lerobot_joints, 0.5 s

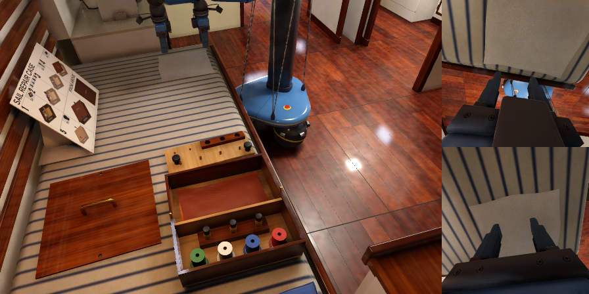R joints 9 31 71 -1 -101 -143, 617 -302 837, 2 -2 -100, -72 -70 0, 56. L joints -40 35 66 0 -101 -5, 509 -143 846, 0 1 -100, -70 -71 -1, 54. Torso joints 655. Base. Camera 1604 677 1484, -58 -42 -70, -53 85 -7
{"right_j1.pos": 8.7, "right_j2.pos": 31.5, "right_j3.pos": 70.9, "right_j4.pos": -1.2, "right_j5.pos": -101.2, "right_j6.pos": -143.3, "right_grip.pos": 59, "left_j1.pos": -40.0, "left_j2.pos": 35.4, "left_j3.pos": 65.7, "left_j4.pos": -0.3, "left_j5.pos": -101.2, "left_j6.pos": -4.5, "left_grip.pos": 57, "t1.pos": 654.5, "forward.pos": 0.0, "left.pos": 0.0, "turn_left.pos": 0.0}

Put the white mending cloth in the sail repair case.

{"right_j1.pos": 10.1, "right_j2.pos": 35.6, "right_j3.pos": 64.1, "right_j4.pos": -0.1, "right_j5.pos": -100.3, "right_j6.pos": -144.0, "right_grip.pos": 56, "left_j1.pos": -43.0, "left_j2.pos": 36.0, "left_j3.pos": 63.9, "left_j4.pos": -0.1, "left_j5.pos": -99.6, "left_j6.pos": -2.7, "left_grip.pos": 57, "t1.pos": 654.5, "forward.pos": 0.1, "left.pos": 0.1, "turn_left.pos": 0.0}
